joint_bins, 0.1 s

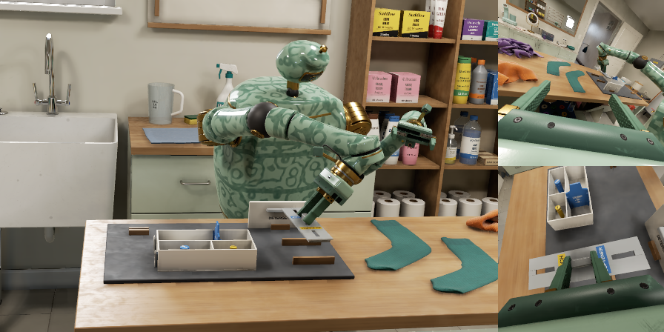R joints 125 3 -125 46 -136 141 78, 648 -223 109, -13 -63 -76, -98 21 0, 35. L joints -21 20 87 142 -72 91 -55, 284 367 179, 79 -61 -7, -59 -78 19, 110. Torso joints 178. Base. Camera 2038 -1064 652, -87 43 -26, 43 90 5

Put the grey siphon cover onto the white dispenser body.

136 147 133 158 125 112 128 58 128 128 128 128 128 128 128 255 128 128 128 128
